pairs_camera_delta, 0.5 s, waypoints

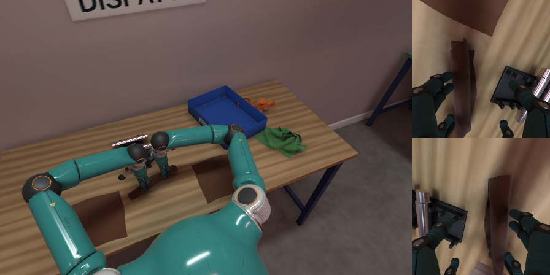R -220 130 1143, -20 50 84, 63 72 -28, 101, tips 0 -60 146, 12 58 147, -12 58 146. L -297 174 1097, -21 50 84, -63 -72 28, 100, tips 0 59 146, 12 -58 147, -12 -58 147. Base. Camera 977, 1 -69 -72

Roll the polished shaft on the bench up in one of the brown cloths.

R: position x=-6 y=+2 z=+11 rotation rx=+0.0 ry=+0.1 rz=+0.0 grip=-1 thumb thumb_x=+0 thumb_y=+0 thumb_z=+0 index index_x=+0 index_y=+0 index_z=+0 middle middle_x=+0 middle_y=+0 middle_z=+0 | L: position x=-6 y=+1 z=+10 grip=+1 thumb thumb_x=+0 thumb_y=+0 thumb_z=+0 index index_x=+0 index_y=+0 index_z=+0 middle middle_x=+0 middle_y=+0 middle_z=+0
